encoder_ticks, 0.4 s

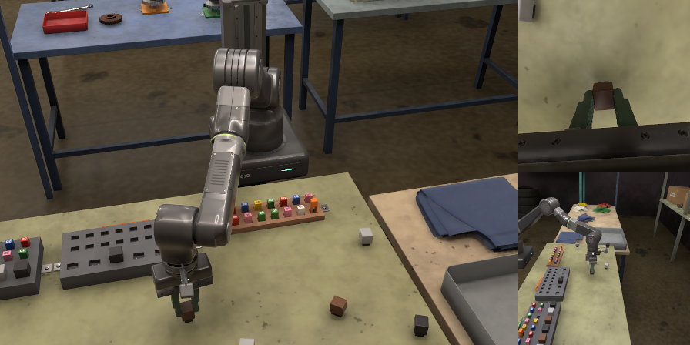R joints 20 64 41 0 75 -26, 695 -307 52, 0 0 -100, 10 -99 0, 25. Torso joints 509. Base. Camera 1478 -339 971, -78 18 -60, 23 97 0
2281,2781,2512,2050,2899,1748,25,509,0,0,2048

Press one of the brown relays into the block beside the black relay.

2328,2718,2538,2050,2938,1508,0,509,0,0,2048
